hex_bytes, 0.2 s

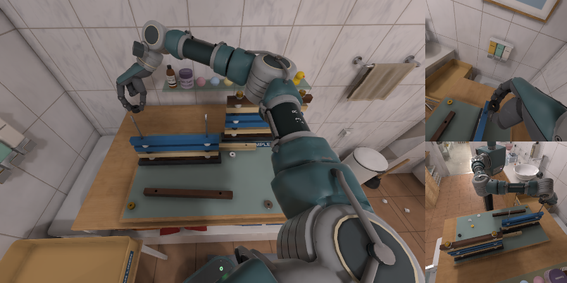R -258 335 436, -3 94 -34, -100 0 7, 22, tips 15 28 124, 23 64 125, 6 65 125, -10 43 56, -22 42 51. Base. Head -32 50. Camera 1518, 0 76 65, 100 0 0

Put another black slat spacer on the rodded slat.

78F92E81A8087FC7F0EEE806810801800800800800800800800800800800800800800800800800800
